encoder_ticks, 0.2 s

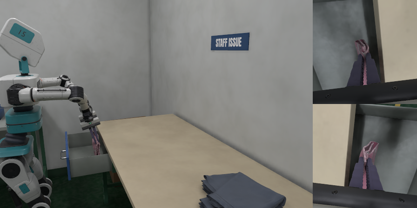R joints 90 8 -119 89 74 -59 -1, 483 -9 791, 25 0 -97, -97 0 -25, 8. L joints 91 40 -120 105 66 -57 -15, 484 197 792, 25 0 -97, 97 0 25, 8. Torso joints 373. Base. Camera 306 -1814 1441, 33 92 -21, 94 -34 -2
3074,2135,690,3062,2891,1371,2040,8,3078,2507,682,3240,2803,1405,1874,8,373,0,0,2048

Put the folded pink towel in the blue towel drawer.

3070,2134,690,3056,2895,1372,2034,6,3074,2506,681,3235,2808,1407,1868,5,373,0,0,2048
